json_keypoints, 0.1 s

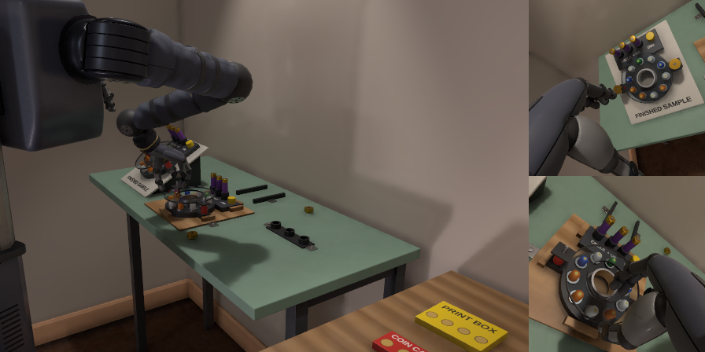R 441 -2 93, 3 -2 -100, 89 -45 3, 44, tips 15 17 124, 24 76 125, 7 77 125, -10 40 65, -22 39 59. L 461 315 273, 1 0 -100, -99 17 -1, 96, tips 15 12 123, 21 -106 124, 4 -106 125, -13 -107 122, -28 -104 102. Base. Camera -576 -920 526, 82 49 -29, 52 -86 1
{"right": {"points": [437.6, 0.3, 212.5, 412.4, 12.6, 91.5, 469.6, -15.9, 93.6], "thumb": [15.3, 17.4, 124.3], "index": [23.8, 76.1, 125.2], "middle": [6.8, 76.6, 125.1], "ring": [-9.7, 39.6, 65.1], "little": [-21.6, 38.9, 59.1]}, "left": {"points": [460.4, 315.7, 393.2, 404.0, 325.3, 272.9, 518.3, 305.6, 273.5], "thumb": [15.1, 12.0, 123.1], "index": [21.1, -105.7, 124.2], "middle": [4.0, -106.2, 125.3], "ring": [-12.5, -106.9, 121.5], "little": [-28.1, -104.4, 102.2]}, "base": [0.0, 0.0, 0.000]}

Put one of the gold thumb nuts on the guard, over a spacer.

{"right": {"points": [429.5, -11.9, 227.4, 404.2, 0.4, 106.4, 461.5, -28.1, 108.5], "thumb": [15.4, 17.3, 124.3], "index": [23.7, 76.3, 125.2], "middle": [6.8, 76.7, 125.1], "ring": [-9.7, 40.6, 66.1], "little": [-21.4, 38.9, 59.2]}, "left": {"points": [460.1, 315.3, 393.4, 403.7, 325.0, 273.1, 518.0, 305.3, 273.8]}}
